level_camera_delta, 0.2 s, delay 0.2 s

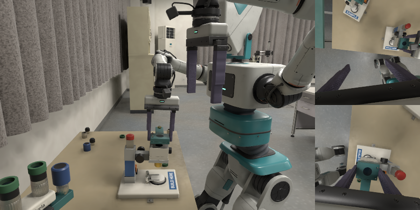R 8 330 815, -5 100 0, -100 -5 -1, 73. L 117 105 566, 0 100 0, -27 0 96, 128. Base. Camera 1284, 0 24 97, 100 0 0

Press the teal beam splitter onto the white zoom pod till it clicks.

R500503500500500500490 L500500500 B500500500
